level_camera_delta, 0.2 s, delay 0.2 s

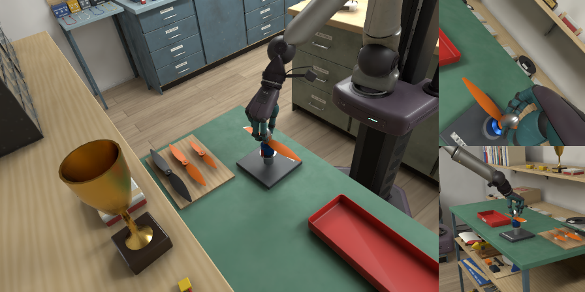R 51 579 672, 0 100 1, -63 1 -78, 19, tips 16 31 124, 24 65 125, 6 64 125, -11 42 56, -22 41 51. Camera 711, -10 67 74, 99 15 0

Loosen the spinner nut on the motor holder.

R498500499499391499485t499516495i499492498m500493497r500500500l500501500
